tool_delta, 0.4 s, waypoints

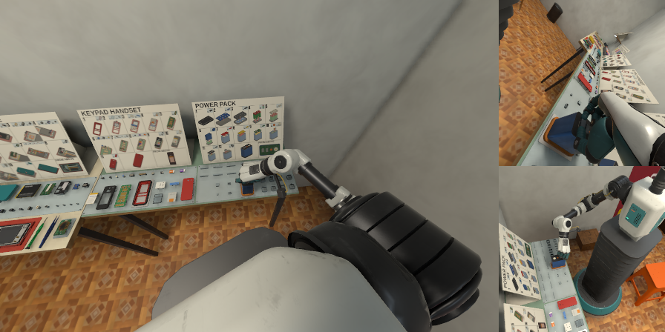R -9 614 349, -13 96 25, -99 -10 -11, 4, tips 16 33 106, 18 60 108, 7 44 64, -10 42 58, -21 41 52. Base. Head -29 54. Camera 1507, 0 82 57, 100 0 0

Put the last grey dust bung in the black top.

R500499503509528502496t501502499i501495498m500500500r500500500l500499501 B500500500 E501500
